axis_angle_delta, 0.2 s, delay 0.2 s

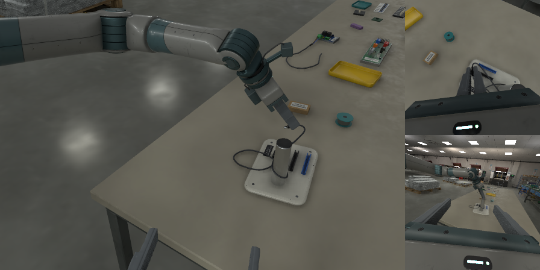R 573 -97 1035, 26 96 -7, 96 -26 -2, 128. L 826 362 909, 58 9 -81, 16 -99 1, 8. Camera 556 -410 1465, 5 80 -60, 100 -6 0

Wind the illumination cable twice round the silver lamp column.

right position: 0.0 -0.1 0.0; rotation: 0.66 -0.74 0.11 0.1
left position: 10.3 -7.4 0.2; rotation: 0.09 -0.72 -0.69 8.1; gripper: 0.0
